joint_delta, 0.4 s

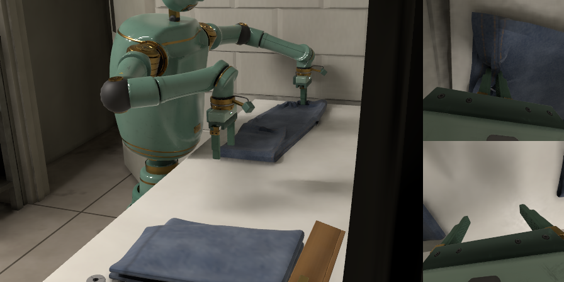R joints 82 78 -71 125 126 -115 85, 390 -354 149, 0 -1 -100, 0 -100 1, 110. L joints 69 83 -77 79 115 -84 20, 413 596 31, 1 -1 -100, 0 -100 1, 12. Torso joints 281. Base. Camera 921 -1752 700, -35 87 -33, 93 36 -4

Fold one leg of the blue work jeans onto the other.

L499497501489503499491535 B500500500
